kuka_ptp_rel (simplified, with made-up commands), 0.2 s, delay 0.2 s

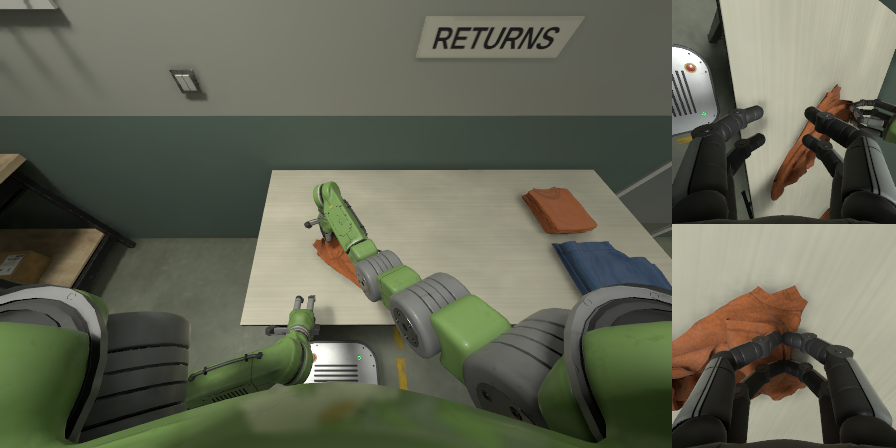R joints -25 38 -7 57 146 107 148, 559 28 73, 1 0 -100, 92 40 1, 0, tips 19 -8 144, 18 6 143, -18 4 142, -18 -5 142. L joints -74 -50 14 128 117 98 45, 253 92 127, 56 -1 -83, 83 0 56, 45, tips 19 30 147, 18 -31 147, -18 -30 147, -18 31 147. Torso joints 839. Base. Head 0 57. Camera 102 2 872, 54 0 -84, 0 -100 0

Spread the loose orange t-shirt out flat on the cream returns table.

R: PTP_REL {A1 0.04, A2 -0.59, A3 0.63, A4 1.22, A5 -0.86, A6 1.82, A7 -1.71}
L: PTP_REL {A1 0.06, A2 -0.01, A3 -0.01, A4 0.01, A5 0.04, A6 -0.06, A7 -0.02}
L: GRIP(45.4)
